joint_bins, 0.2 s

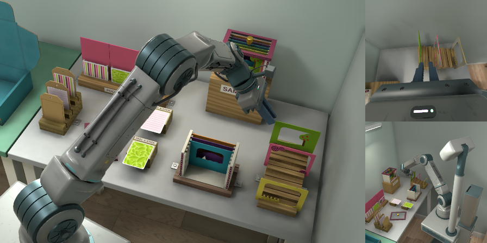R joints 24 44 18 85 113 -56 108, 664 -266 201, 14 -65 -75, -98 -21 0, 12. Torso joints 544. Camera -337 -466 1158, 64 30 -71, 48 -87 7

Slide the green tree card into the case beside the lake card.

137 142 134 100 128 124 108 29 127
